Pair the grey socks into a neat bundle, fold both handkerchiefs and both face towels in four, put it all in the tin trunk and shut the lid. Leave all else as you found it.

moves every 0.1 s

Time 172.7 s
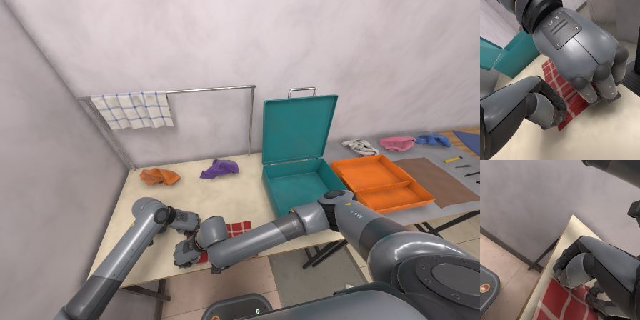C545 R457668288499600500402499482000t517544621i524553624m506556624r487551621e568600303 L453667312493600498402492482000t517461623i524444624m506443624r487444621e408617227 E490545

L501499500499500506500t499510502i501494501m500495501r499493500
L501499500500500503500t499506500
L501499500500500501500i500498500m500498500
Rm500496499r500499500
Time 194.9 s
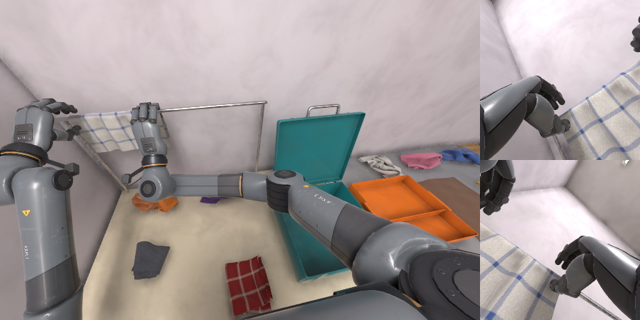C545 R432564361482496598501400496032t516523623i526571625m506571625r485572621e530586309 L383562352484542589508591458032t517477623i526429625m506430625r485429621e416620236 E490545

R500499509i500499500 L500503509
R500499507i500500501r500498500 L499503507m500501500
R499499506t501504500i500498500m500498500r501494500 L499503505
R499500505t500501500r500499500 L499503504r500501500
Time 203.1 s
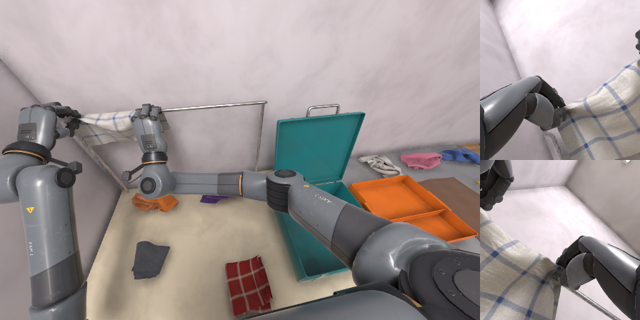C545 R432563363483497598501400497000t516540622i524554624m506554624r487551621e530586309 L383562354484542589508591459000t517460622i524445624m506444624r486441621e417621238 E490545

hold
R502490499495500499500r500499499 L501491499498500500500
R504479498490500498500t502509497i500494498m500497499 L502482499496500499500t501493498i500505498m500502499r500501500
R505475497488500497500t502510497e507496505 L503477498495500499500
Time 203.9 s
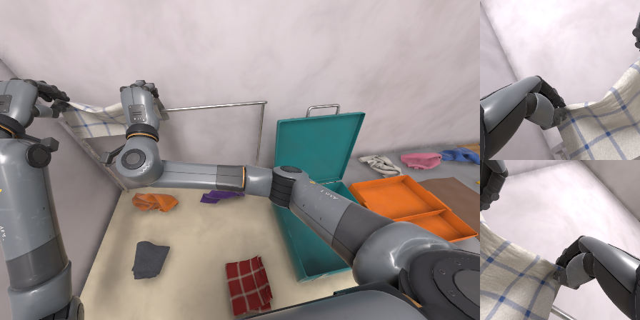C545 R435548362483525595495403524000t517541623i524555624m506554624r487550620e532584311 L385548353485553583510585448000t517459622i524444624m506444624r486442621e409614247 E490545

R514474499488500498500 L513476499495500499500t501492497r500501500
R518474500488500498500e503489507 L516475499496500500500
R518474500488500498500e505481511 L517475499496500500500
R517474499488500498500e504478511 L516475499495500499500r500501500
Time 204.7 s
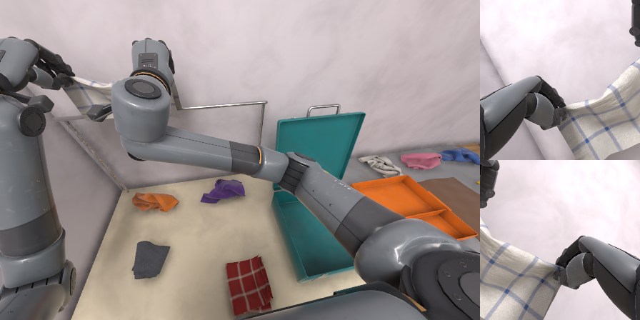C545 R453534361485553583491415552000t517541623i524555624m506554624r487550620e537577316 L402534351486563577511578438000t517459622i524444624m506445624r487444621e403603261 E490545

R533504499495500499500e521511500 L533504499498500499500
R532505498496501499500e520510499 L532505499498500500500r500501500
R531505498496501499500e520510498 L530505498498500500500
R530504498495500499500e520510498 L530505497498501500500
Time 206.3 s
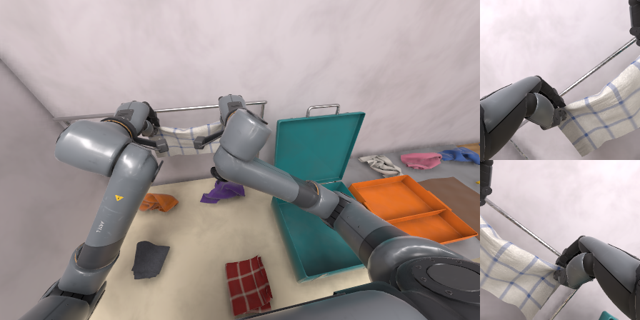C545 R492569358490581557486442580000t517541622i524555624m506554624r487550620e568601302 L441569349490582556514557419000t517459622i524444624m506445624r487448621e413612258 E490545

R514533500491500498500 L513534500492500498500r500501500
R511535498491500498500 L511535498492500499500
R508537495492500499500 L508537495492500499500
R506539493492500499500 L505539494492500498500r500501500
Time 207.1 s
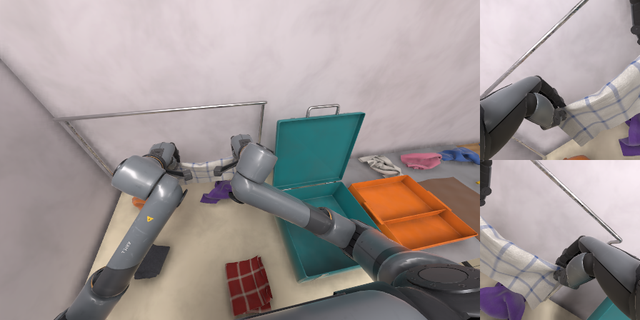C545 R499602354494594535484465592000t517541622i524555624m506554624r487550620e579611287 L447602344493593535517535408000t517459622i524444624m506444624r487450621e417619244 E490545

R506539494492500498500e509507484 L506539494492500498500
R506539494492500498500e509506484 L505539494492500498500
R506537494492500499500e508505485 L505536494492500499500
R504527495494500499500 L504527496494500499500
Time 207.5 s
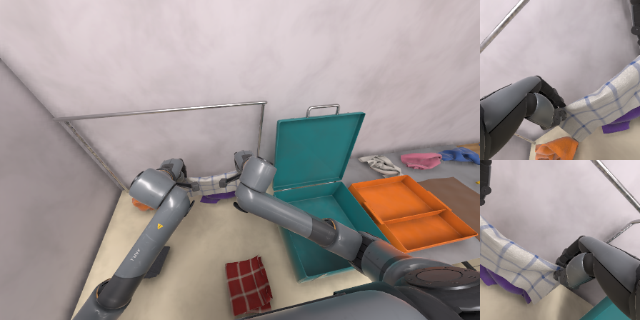C545 R502618351496597524483476596000t517541622i524555624m506554624r487550620e583613280 L450618342495597524517524405000t517459622i524444624m506445624r487450621e419621238 E490545

R503517497496500499500 L502518497497500499500
R501512498 L501513498498500499500
R501512498498500500500 L500513497498500500500
R501513497498500500500 L501513497497500500500
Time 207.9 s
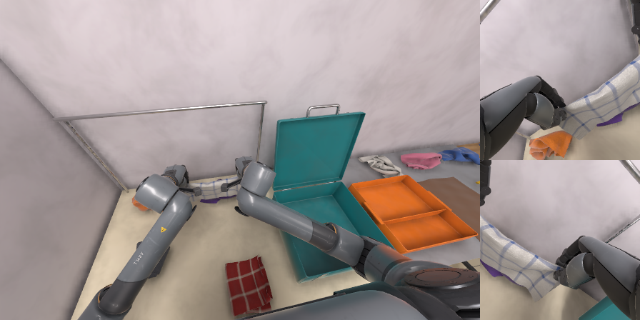C545 R503623350496598521483479596000t517541622i524555624m506554624r487550620e584614277 L450623340496598521518521404000t517459622i524444624m506444624r487450621e420622235 E490545

R502513497498500500500 L501512498
R502512498498500499500 L501512498498500499500
R501511498498500499500 L501512498498500499500
R500507498498500500500 L500508498
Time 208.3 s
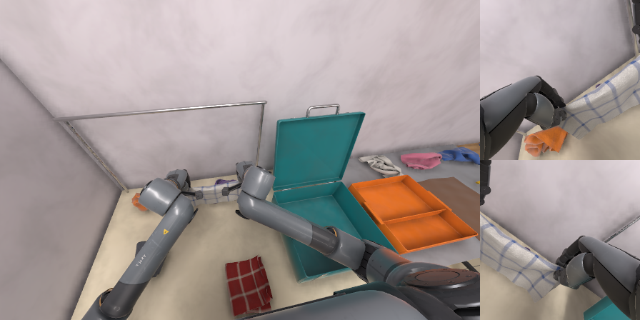C545 R503629348497598517483483597000t517541622i524555624m506554624r487550620e584615275 L451629339497598517518518403000t517459622i524444624m506444624r487450621e420622233 E490545

R500503499
hold
hold
hold
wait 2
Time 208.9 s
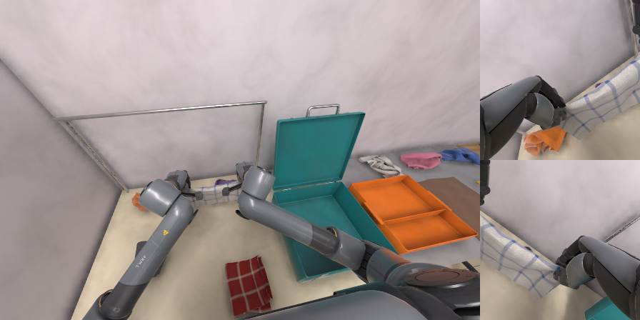C545 R503629348497599517483483597000t517541622i524555624m506554624r487550620e584615275 L451629339497598517518518403000t517459622i524444624m506444624r487450621e420622233 E490545

R501511496 L501510496
R501521492501500500500 L502521491499501501500
R502522490 L502522489
R502516490 L502516490500500500500
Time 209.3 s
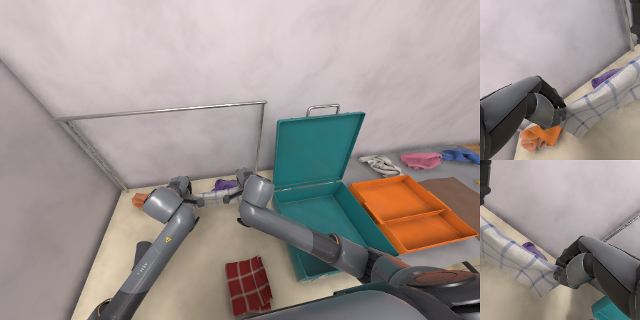C545 R504636346497598518483482597000t517541622i524555624m506554624r487550620e586616271 L451636336496599517517517403000t517459622i524444624m506444624r487450621e420623228 E490545

R502514490e506500492 L501514490
R501514491 L501514490
R501514491 L502514491
R502514490 L502515490e498498487
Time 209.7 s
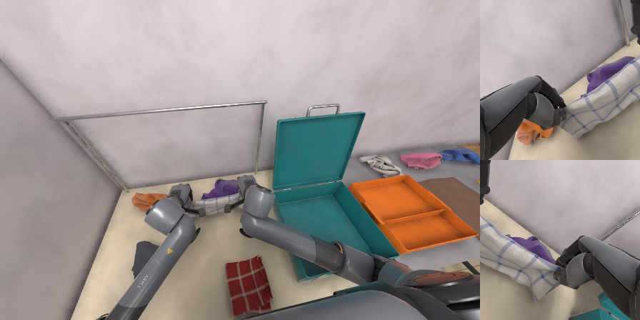C545 R504642342497598517483482597000t517541622i524555624m506554624r487550620e588616267 L452642332497599517517517403000t517459622i524444624m506444624r487450621e420623222 E490545

R502514489 L502515489501500500500e497497485
R503516487501500500500 L502515487
R503516486 L503515486502500500500
R503516486502500500500 L502516486
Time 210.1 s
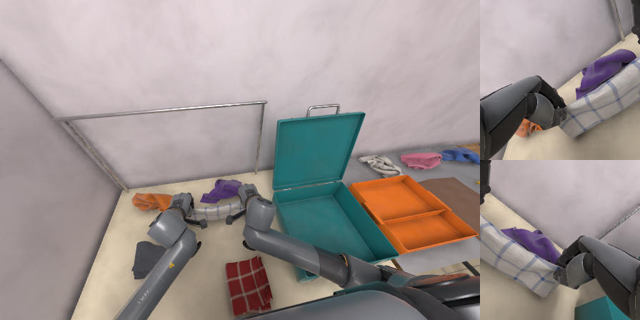C545 R505647337497598518482481597000t517541622i524555624m506554624r487550620e590616261 L453647328497598518517518403000t517459622i524444624m506444624r487450621e420622215 E490545

R502516487 L502516486501500501500
R502516487502500501500 L502516486502500501500
R503513485503500501500 L502514485504500501500
R503512482505500501500 L503512483505500501500
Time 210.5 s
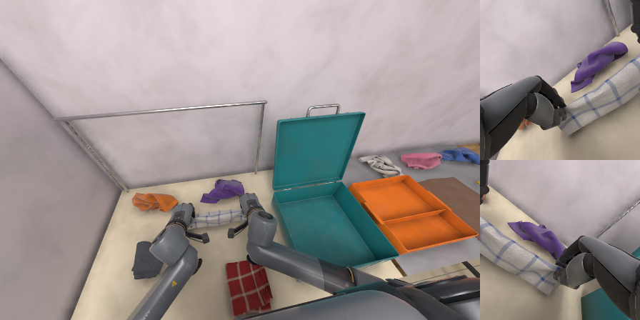C545 R507655330496597522483478596000t517541622i524555624m506554624r487550620e593616254 L454655321496597522517522404000t517459622i524444624m506444624r487450621e421620206 E490545

R503511482506500501500e508497483 L503511482506500501500
R504511482506500501500e508496484 L503511482506500501500
R504511482506500501500e507496483 L503512482506500501500
R503511483506500501500e506496483 L503511483506500501500
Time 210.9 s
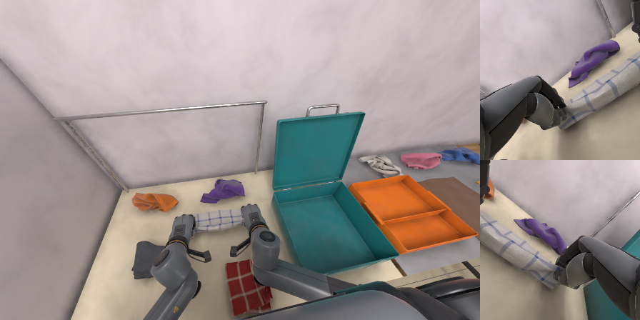C545 R508659323495595531483469593000t517541622i524555624m506554624r487550620e596615247 L455659313494595530517531406000t517459622i524444624m506444624r487450621e423617195 E490545

R503509484507500502500e505496486 L503508484507500501500
R503506486508500502500 L502506486508500501500
R503505487508500501500 L502505487508500501500
R502505487507500501500 L502505487507500501500
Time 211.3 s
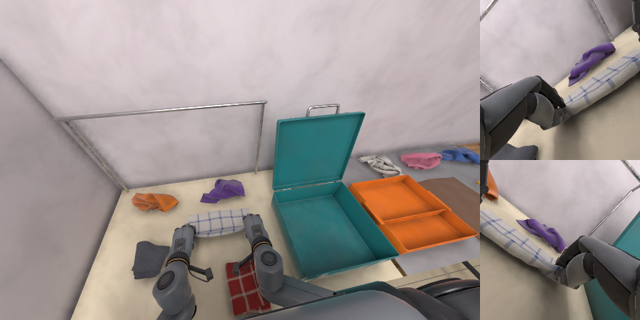C545 R509662317493591541484458589000t517541622i524555624m506554624r487550620e598613241 L456662308493591541516542410000t517459622i524444624m506444624r487450621e426613186 E490545

R502505487507500502500 L502505487507500502500
R502504488508500502500 L502504487508500502500
R502504489508500501500 L502503489508500502500
R502502490508500501500 L502502491509500501500
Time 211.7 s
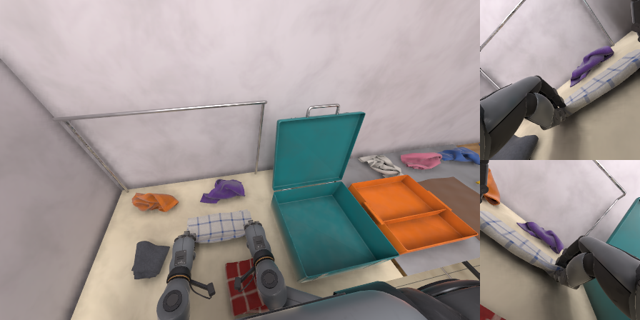C545 R510664312491585551485448584000t517541622i524555624m506554624r487550620e599612238 L457663302490586551515552416000t517458622i524444624m506444624r487450621e426610182 E490545

R502502492509500502500 L501502492509500501500
R501502493509500502500 L501501493509500501500
R500501495 L501501495e493498501
R500500498 L501500498502501500500e499499500
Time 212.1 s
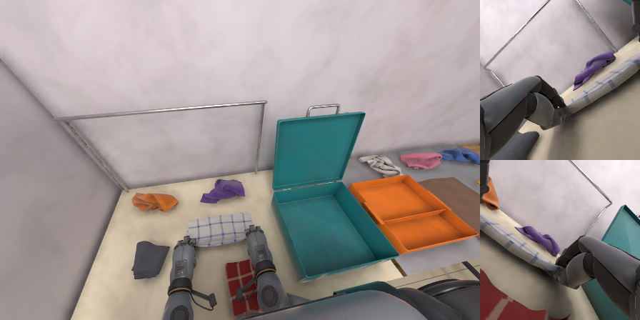C545 R510664309489579561486438578000t517541622i524555624m506554624r487550620e600612237 L458664299489579560514561422000t517458622i524444624m506444624r487450621e421608182 E490545

R500500500500500500500
hold
hold
R500500498501500500500 L500500498501500500500
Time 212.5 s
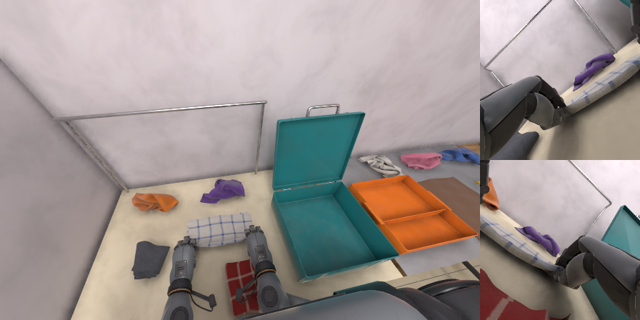C545 R510664309489579561486438578000t517541622i524555624m506554624r487550620e600612237 L458664299489579561514562422000t517458622i524444624m506444624r487450621e421608182 E490545

R501500495502500500500 L501500496502500500500
R502500494502500500500 L501501495502500501500
R501500495502500501500 L501500495502500501500
L500500497
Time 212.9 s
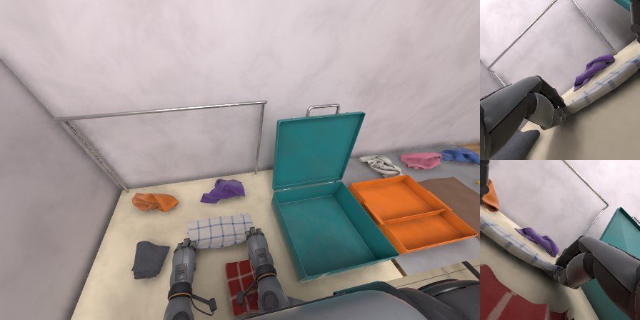C545 R511664307489577563487436576000t517541622i524555624m506554624r487550620e600611237 L458664298489577563513564424000t517458622i524444624m506444624r487450621e420607182 E490545

R500500499
L500500500
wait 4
Rt501508497r500501500 Lt501494498r500499500
Rt501503499i500497499m500499499r500504501 Lt500499500i500503499m500501500r500496500
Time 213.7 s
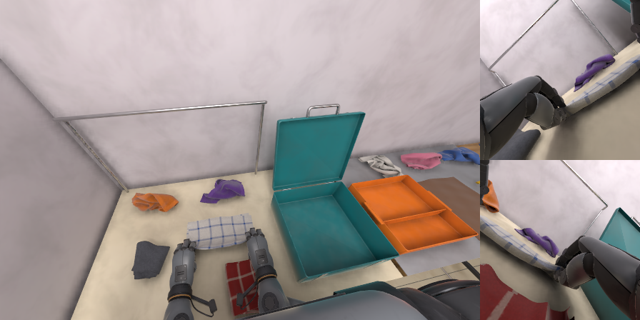C545 R511664307488577563487436576000t517541622i524555624m506554624r487550620e600611236 L458664297489577563513564424000t517459622i524444624m506444624r487450621e419607182 E490545

Rt500496501i500503500m500504500r499508501 Lt500505501i500499500m500497501r499492500
Rt500494501i500504500m500505500r499508501 L500499499t499506502i500497501r499492500
Rt500493501m500505500 Lt500506501i500497500
Rt500497501i500501501m500501501r500501500 Lt500503501i500499500
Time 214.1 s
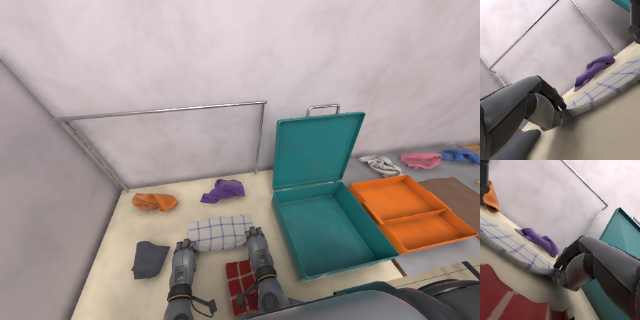C545 R511664307488577563487436576006t517536623i525558624m506558624r486558621e600611236 L458664297489577563513564424006t517464624i525442625m506442625r486442620e419607182 E490545

R500499499t500497500i500502500m500502500r500502500 Lt500503500i500498500m500498500r500497500
Ri500502500r500502500
Rm500502500
Lr500500501
Rt500498500i500502500m500502500r500502500 Lt500502500i500498500m500498500r500498500
hold
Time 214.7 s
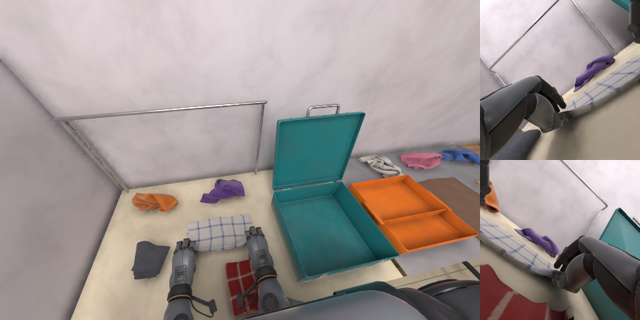C545 R511664307488577563487436576013t516532623i525561624m506561624r486561621e600611236 L458664297489577563513564424012t517468624i525439625m506439625r486438621e419607182 E490545

hold
Rm500501500r500501500 Lr500500501
Rt500498500i500502500m500502500r500502500 L500499499t500502500i500498500m500498500r500498500
R501499499
hold
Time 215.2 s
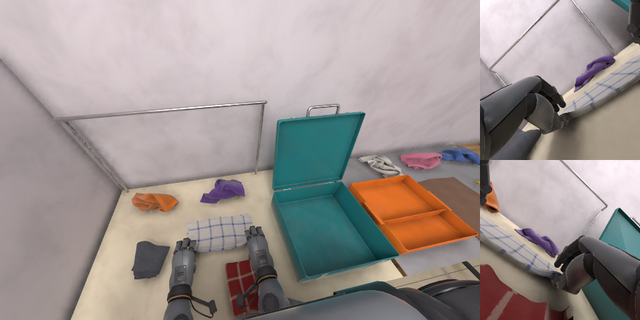C545 R511663306488577563487436576017t516530624i525564624m506564624r486564621e600611236 L458663297489577563513564424017t517470624i525437625m506437625r486436621e419607182 E490545

hold
R500500499 L501500498
R500499496 L501499496
R501498494499500499500 L501498494499500500500
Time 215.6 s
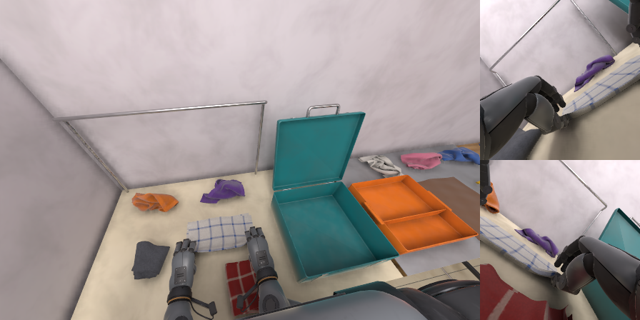C545 R511663305489577563486436576018t516530624i525564624m506564624r486564621e601611236 L458663296489577563513564424018t516470624i525436625m506436625r486435621e419606181 E490545

R501498493 L501498493
R501498493499500500500 L501498493499500500500
R501498494499500500500 L501498494499500499500
R501498494499500500500 L502498494498500499500
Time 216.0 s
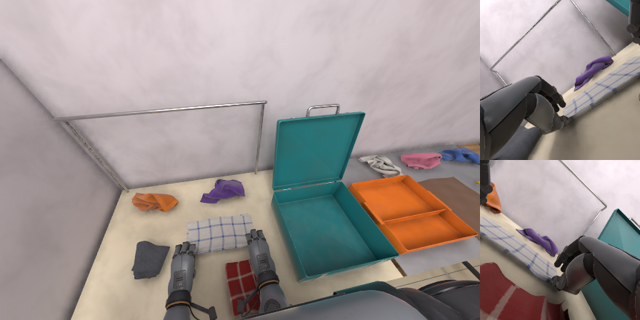C545 R511662303489578562486437577018t516530624i525564624m506564624r486564621e602610234 L459662293489578561514562423018t516470624i525436625m506436625r486435621e419605179 E490545

R501498493499500500500i500501500m500501500r500501500 L502498494
R501495494496500499500t500499500 L501495495497500500500t500501500i500499500m500499500r500499500
R501490497493500499500 L500490497493500499500t501500500i500499500m500499500r500500501
R500487499491500498500t500498500i500501500m500502500r500502500 L500487498491500498500t500502500i500498500m500498500r500498500
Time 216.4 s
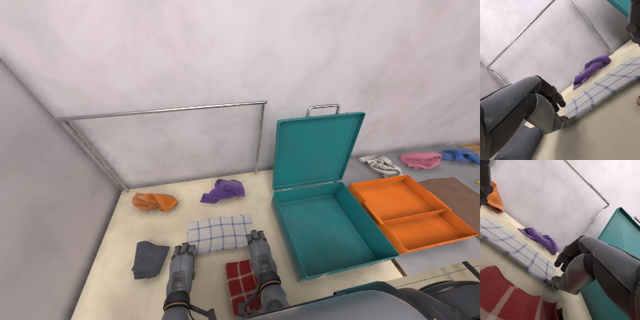C545 R512660300490581557486442580019t516529623i525565624m506565624r486565621e603608232 L459660291490582557514558420019t517471624i525436625m506436625r486435621e421602176 E490545

R500486499490500498500m500501500r500501500 L500486499490500498500t500501500i500499500m500499500r500501500
R500486499490500498500t501498500i500502500m500502500r500502500 L501486499490500499500t500503500i500498500m500498500r500498500
R501486499490500498500 L500486499490500499500t500502500
R500489499493500499500 L500490499493500499500e518497492
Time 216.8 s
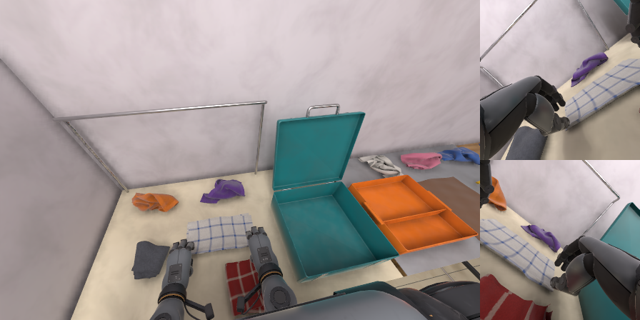C545 R512654300492590543484456589024t517527624i525567624m506567624r486567621e604607229 L459654290492590543515544411024t517473624i525433625m506433625r486433621e429600170 E490545

Le510499496
L500499500499499500500
R500500500500500500500
hold
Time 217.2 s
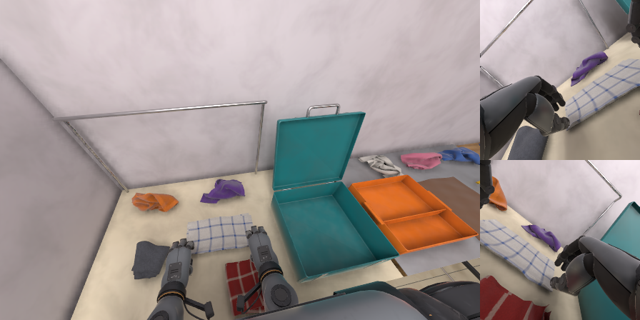C545 R512653299492591542484458589024t517527624i525567624m506567624r486567621e604607228 L460653290492591541516542411024t517474624i525433625m506433625r486433621e432600169 E490545

hold
R499498504496500499500 L498498508497501500500
R497496510490499497500t500499500i500501500m500501500r500501500 L496496519492502499500
R495494514487497496500 L496494527488502499500i500499500m500499500r500499500
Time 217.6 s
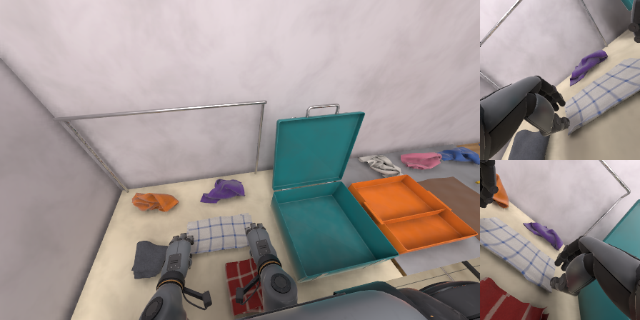C545 R511652302494594533482467592025t517526623i525567624m506567624r486568621e602608230 L458652295494594535515535408024t517474624i525433625m506433625r486433621e432603172 E490545

R494494515486496496500e491511519 L497494530487503499500i500499500r500499500
R494494515485497496500e490512523 L498495529487504499500t500501500
R495494514485497496500 L497494529487504499500
R495494513485497496500 L497493529486503498500
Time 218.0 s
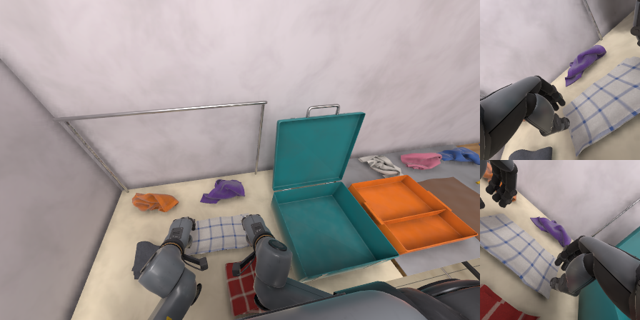C545 R509650307499599512476489596026t517526623i525568624m506568624r486568621e598613238 L457650307496599516510517402025t517474624i525432625m506432625r486432621e427616190 E490545

R494494514486497496500t500499500i500501500m500501500r500501500 L497494528486503498500
R494494514486497496500 L497495529487503499500i500499500m500499500r500499500
R495495514485497496500 L497495529487503499500i500499500m500499500r500500499
R495495514485497496500 L497494529487503499500t500501500r500499500
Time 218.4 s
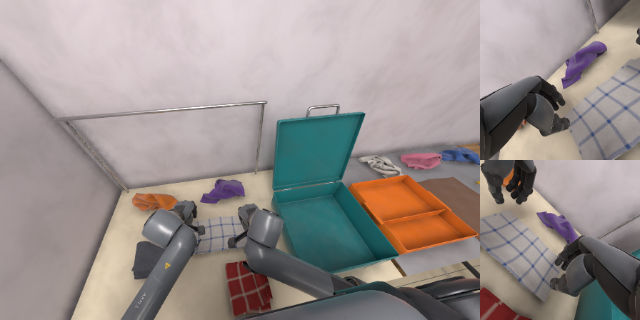C545 R507648312505599490471511595027t517525623i525569624m506569625r485569621e590618250 L456648319499600496506496400026t517474624i525432625m506432625r486432621e426623213 E490545

R494495514486497496500t500499500 L496494529487503499500
R494495514486497496500 L496494529488503498500
R495495514485497496500 L497494529488503498500
R496496510489497497500 L498495521491502499500
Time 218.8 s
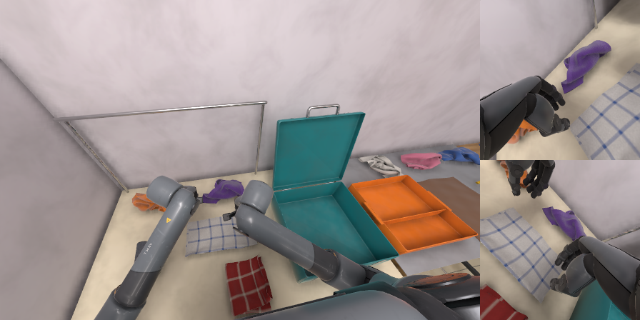C545 R505646317512595470468533589028t517525623i526569624m506569625r485569621e580621262 L455646330500598478501478402027t517475624i525431625m506431625r485431621e427625235 E490545

L499498509496501500500
hold
L500499498
L500499499
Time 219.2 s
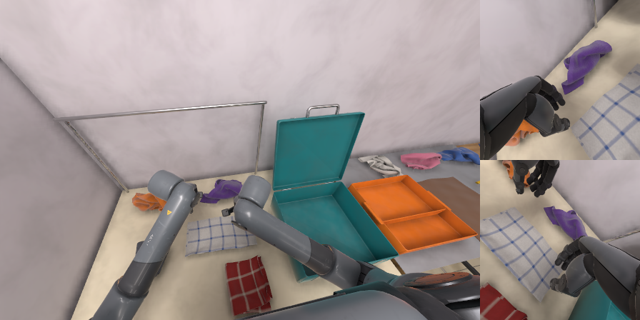C545 R505646318512594468467534588028t517525623i526569624m506569625r485569621e578621265 L454645332500597476500476403027t517475624i525431625m506431625r485431621e428624240 E490545

R500500501
hold
R500500502 L500500501
hold
